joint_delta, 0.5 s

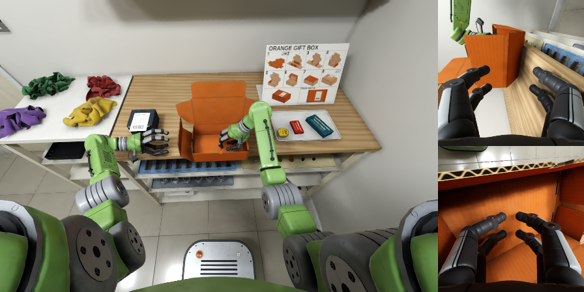R joints -6 8 39 61 71 -124 -29, 562 -30 903, 5 46 -88, 7 88 47, 15, tips 19 -15 146, 18 16 146, -18 16 147, -18 -16 147. L joints 34 13 47 18 122 -137 -55, 540 238 947, 21 -94 -25, -6 25 -97, 73, tips 18 45 146, 18 -44 146, -18 -44 146, -18 44 147. Torso joints 738. Base. Head 0 56. Camera 101 1 1572, 56 0 -83, 0 -100 0

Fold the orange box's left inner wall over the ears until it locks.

R499501484498490520482512t500488503i500500500m500500500r500491502 L446494477498542535475507t500505500i500495500m500495500r500505500 T499 B500500500
